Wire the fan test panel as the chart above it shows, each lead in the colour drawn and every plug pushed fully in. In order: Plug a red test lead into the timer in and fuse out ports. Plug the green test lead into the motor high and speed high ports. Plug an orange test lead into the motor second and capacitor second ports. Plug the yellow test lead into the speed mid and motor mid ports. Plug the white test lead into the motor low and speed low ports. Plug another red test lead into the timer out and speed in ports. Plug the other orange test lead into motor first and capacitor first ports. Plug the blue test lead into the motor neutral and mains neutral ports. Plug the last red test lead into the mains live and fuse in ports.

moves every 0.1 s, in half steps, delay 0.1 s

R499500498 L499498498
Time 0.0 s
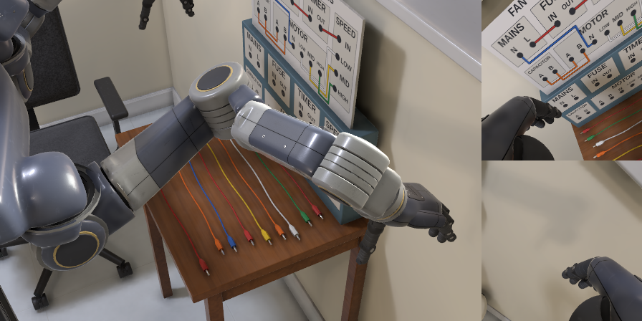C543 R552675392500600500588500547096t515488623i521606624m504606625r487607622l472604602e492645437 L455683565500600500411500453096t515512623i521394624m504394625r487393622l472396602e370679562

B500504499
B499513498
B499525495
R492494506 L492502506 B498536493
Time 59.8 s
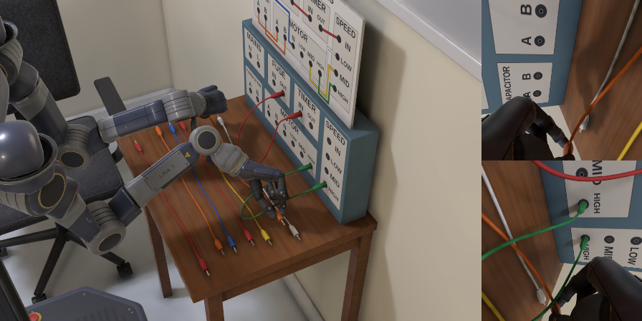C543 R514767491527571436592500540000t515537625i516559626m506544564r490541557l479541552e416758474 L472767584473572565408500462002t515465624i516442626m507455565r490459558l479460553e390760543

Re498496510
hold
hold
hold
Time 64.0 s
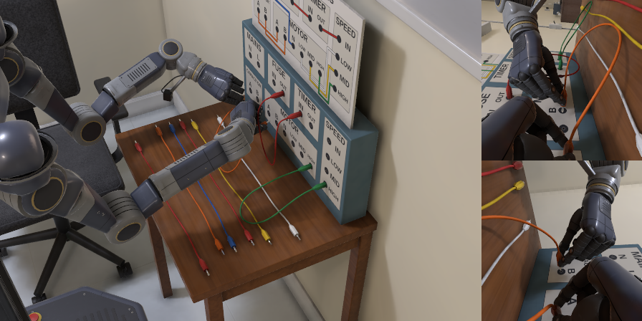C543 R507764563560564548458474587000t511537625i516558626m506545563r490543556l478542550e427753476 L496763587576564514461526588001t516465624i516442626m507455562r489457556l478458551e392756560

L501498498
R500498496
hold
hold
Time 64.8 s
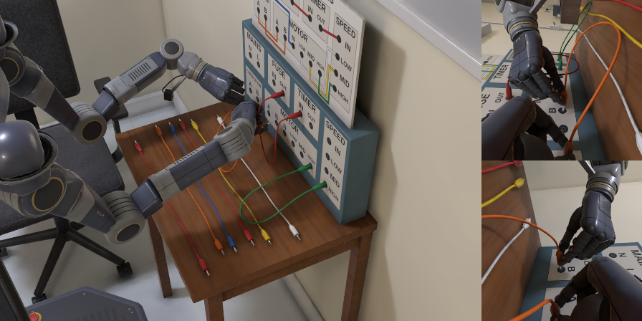C543 R508764562564562544464474590000t512536625i516558626m506545563r490543556l478542550e425755476 L497764588577563511466526590001t516465624i516442626m507455562r489457556l478458551e394754563

R511500496t503513496i502488496 L504498511
R509500495 L504498506
R506498496 L503498503
R504498500501500498500 L504498502
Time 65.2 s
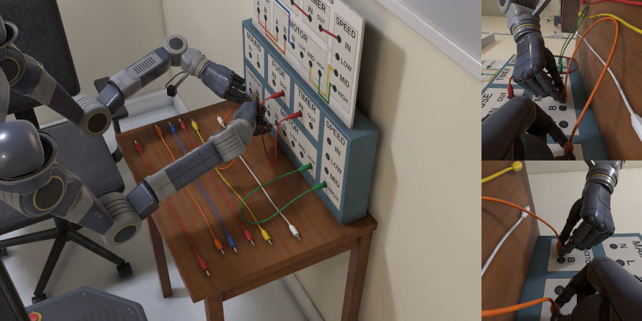C543 R510764562567561542467474591000t512537625i516558626m506545563r490543556l478542550e425754476 L498764590578562508469527591001t516465624i516442626m507455562r489457556l478458551e396752564

hold
R503498499 L503498499
R503498499
R504498502 L505498498
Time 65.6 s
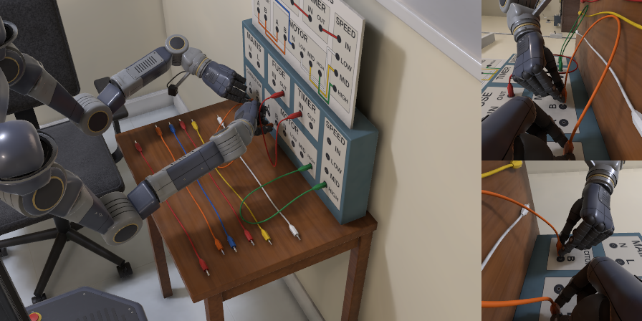C543 R511764562568561542467474591000t512537625i516558626m506545563r490543556l478542550e426754476 L499764591578562508469527591001t516465624i516442626m507455562r489457556l478458551e396752565

Rt503515495i502486495 Lt500488496i502513495
R504498502t504517494i503484494 L504498500t501486495i503515494
R506498501t504519493i503482493 L506498502t501484494i503517494
R506498501t503521492i503480492 Lt500482493i503518493
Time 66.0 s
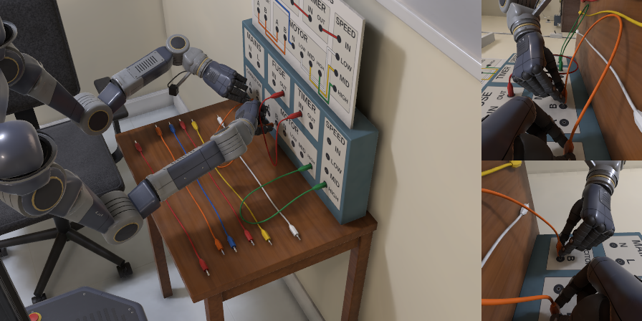C543 R511764563568561542467474591000t514537625i516558626m506545563r490543556l478542550e426754476 L499764591578562508469527591001t517464624i516442626m507455562r489457556l478458551e397751565

R506498501t503523491i503478491 L506500501t500481493i503520492
R508500501t503524491 L508500501t500480492i504522491
R511500500t504524491 L507500503
R506500501i499478490 L506500502
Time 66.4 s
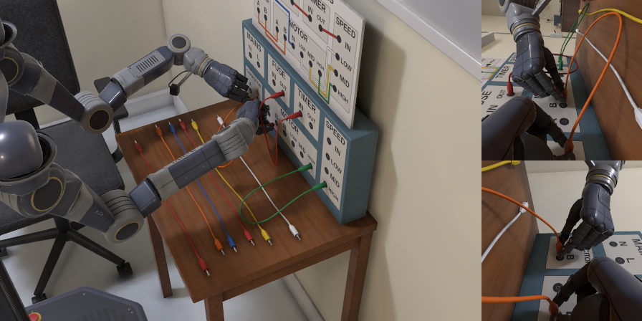C543 R513764563568561542467474591000t513538624i522557626m506545563r490543556l478542550e427753477 L500764591578562508469527591000t516464624i516442626m507455562r489457556l478458551e397751566

R506500502e502492510 L505498504
R510502502 L507500505
R513500501 L509500504
R513500501 L511500505
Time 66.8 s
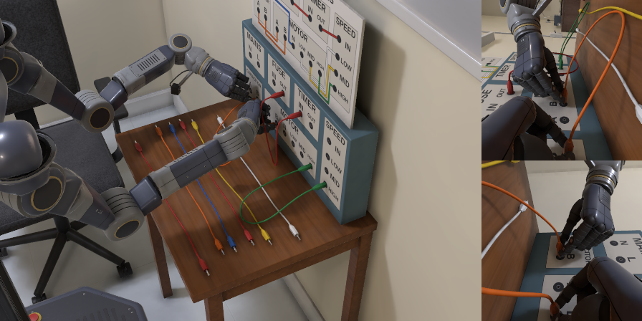C543 R513764564567561542467474591000t511538625i516558626m506545563r490543556l478542550e427752478 L501764591578562508470527591000t516463624i516442626m507455562r489457556l478458551e398750566

R514498502 L512500503
R514498502 L513500506
R514500502 L513500506
R517502501 L512500507
